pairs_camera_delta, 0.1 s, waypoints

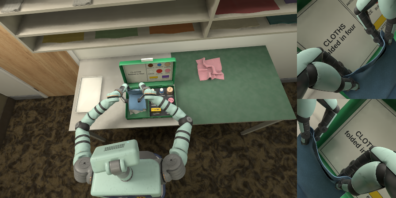R -59 -81 1208, -13 16 98, -37 -93 10, 0, tips 13 33 105, 18 42 105, 3 41 106. L -154 -75 1213, 25 13 96, -26 96 -7, 0, tips 15 -32 106, 18 -43 106, 4 -40 106. Base. Camera 1209, -7 -39 -92

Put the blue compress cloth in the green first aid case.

R: position x=+2 y=+26 z=-1 rotation rx=-1.3 ry=+0.2 rz=-0.7 thumb thumb_x=+5 thumb_y=+31 thumb_z=-17 index index_x=-2 index_y=-19 index_z=-11 middle middle_x=+1 middle_y=-12 middle_z=-8 | L: position x=+2 y=+26 z=+0 rotation rx=-1.2 ry=+0.1 rz=+0.9 thumb thumb_x=+2 thumb_y=-36 thumb_z=-18 index index_x=-2 index_y=+21 index_z=-11 middle middle_x=+1 middle_y=+11 middle_z=-8 | base forward=+0 left=+1 turn_left=+0.0
